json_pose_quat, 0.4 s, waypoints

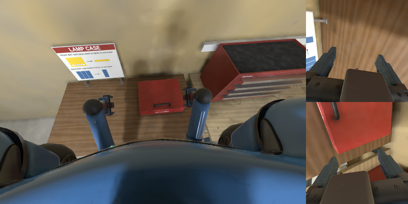R 416 -263 224, 47 0 -88, 88 0 47, 94. L 410 241 221, 47 1 -88, -88 0 -47, 94. Base. Head -6 63. Camera 93 -7 834, 45 -5 -89, -10 -99 0
{"right": {"position": [0.416, -0.263, 0.224], "rotation": [0.172, 0.684, 0.687, 0.172], "gripper": 0.094}, "left": {"position": [0.410, 0.241, 0.221], "rotation": [0.171, -0.688, 0.685, -0.168], "gripper": 0.094}, "base": [0.000, 0.000, 0.000], "head": [-0.102, 1.098]}

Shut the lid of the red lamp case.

{"done": true}
